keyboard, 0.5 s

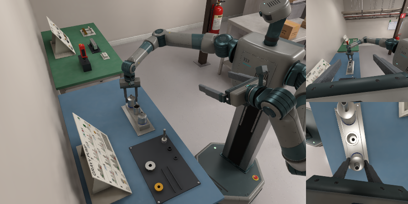R -153 987 1169, 0 100 0, -99 0 -12, 56. L 238 499 697, -43 31 85, 88 -9 47, 128. Base. Camera 1076, 0 65 76, 100 1 0

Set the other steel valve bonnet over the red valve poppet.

R> w1 e60 x10
